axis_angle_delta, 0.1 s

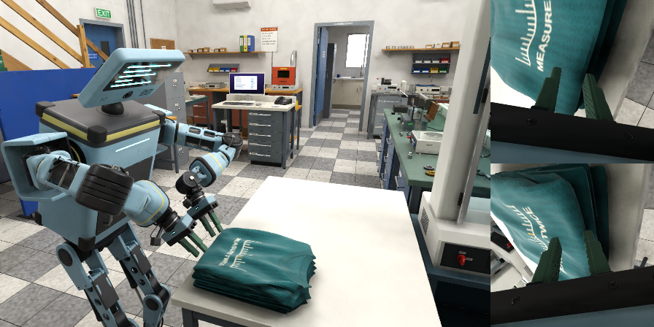R 413 -68 101, 63 18 -76, -77 -1 -64, 30. L 411 60 100, 63 -19 -75, -77 -1 -64, 30. Base. Camera 868 -827 696, -34 88 -32, 93 35 -1

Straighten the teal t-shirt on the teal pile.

right position: -1.6 -0.6 1.0; rotation: -0.26 0.93 -0.26 3.8
left position: -1.7 0.6 1.0; rotation: 0.27 0.95 0.14 3.7
base: 0.0 0.0 0.0
